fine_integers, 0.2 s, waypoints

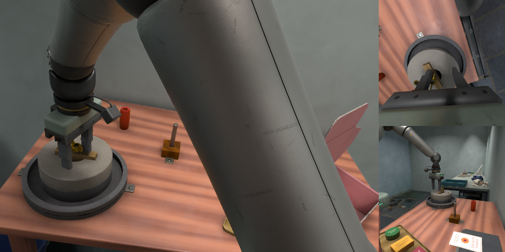R 416 376 918, 0 0 -100, -94 34 0, 52. Camera -54 196 1363, 82 -7 -56, 4 -98 18
41619,37617,91809,-18062,25664,-28,5163

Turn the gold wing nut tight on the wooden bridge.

40115,39025,91809,-18727,25182,-27,5163
